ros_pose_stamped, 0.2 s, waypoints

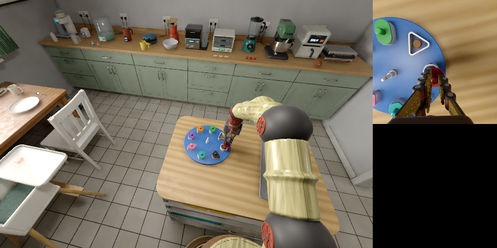R 669 157 100, 0 0 -100, -9 -100 0, 14. Base. Camera 53 221 915, 62 22 -75, 33 -94 0
pose: {position: {x: 0.6687, y: 0.1567, z: 0.1002}, orientation: {x: 0.999, y: -0.043, z: 0.001, w: 0.002}}
gripper: {position: 0.0139}
base: {forward: 0.0000, left: 0.0000, turn_left: 0.000}

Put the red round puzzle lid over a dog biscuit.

pose: {position: {x: 0.6692, y: 0.1675, z: 0.0866}, orientation: {x: 0.999, y: -0.043, z: 0.002, w: -0.002}}
gripper: {position: 0.0082}
base: {forward: 0.0001, left: 0.0003, turn_left: 0.000}
